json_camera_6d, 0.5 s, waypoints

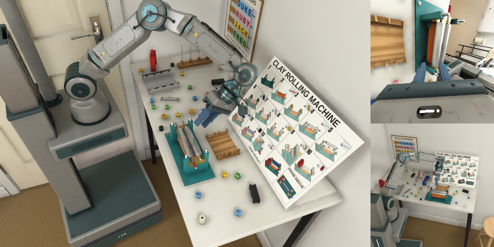R 57 -2 961, -60 68 41, -65 -13 -75, 32. Camera 796, 0 -70 -72
{"arm": {"position": [0.057, -0.002, 0.961], "rotation": [0.458, 0.717, -0.525, -0.653, -0.129, -0.746], "gripper": 0.032}}

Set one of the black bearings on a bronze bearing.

{"arm": {"position": [0.100, -0.118, 1.077], "rotation": [0.819, 0.546, -0.176, -0.442, 0.405, -0.800], "gripper": 0.032}}
